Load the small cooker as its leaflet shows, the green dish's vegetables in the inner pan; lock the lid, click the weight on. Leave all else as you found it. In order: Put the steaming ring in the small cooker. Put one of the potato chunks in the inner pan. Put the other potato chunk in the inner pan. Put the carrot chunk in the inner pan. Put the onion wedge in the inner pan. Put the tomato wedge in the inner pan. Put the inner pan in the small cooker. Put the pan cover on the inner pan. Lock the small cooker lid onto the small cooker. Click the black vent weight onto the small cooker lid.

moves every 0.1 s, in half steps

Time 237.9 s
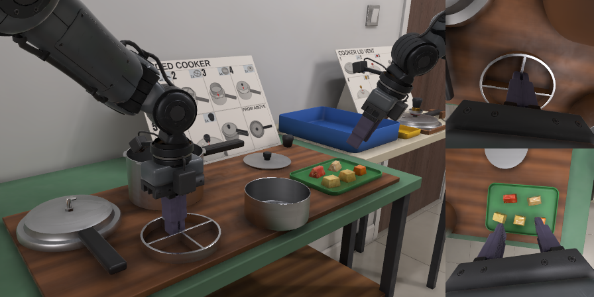C518 R579567466466591525559500581055e665460467 L482590403500600500578500563003e457490335

R487506494500510500490 L500470500
R473514486500522500500 L500436500
R464518478500530500500 L497414503
R464518478500532500500 L496408509
R469516480500530500500 L493420521e488504538
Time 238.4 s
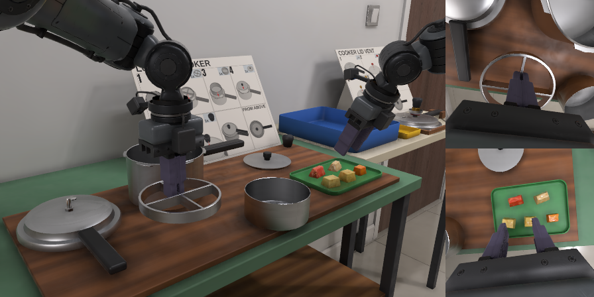C518 R571571462472591532576500565045e662472455 L482570405500600501578499563003e455489334

R472514483500526500500 L490438533e460488566
R473512486500522500500 L489446539e426460588
R476510485501520498500 L484450556e415442605
R478510486500520500500 L477456573e430438615
R486508492500514500500 L472468588e451444612
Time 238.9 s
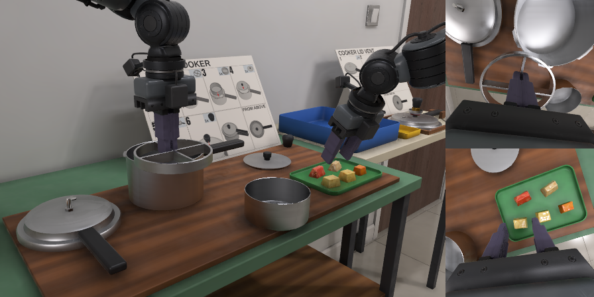C518 R565574457479591537587501549045e653485443 L478557420500600501578500563003e439479357

L473480597e470450607
L474494600e484452602
L474506600e492452597
L475514587e501456583
L480516570e507470564
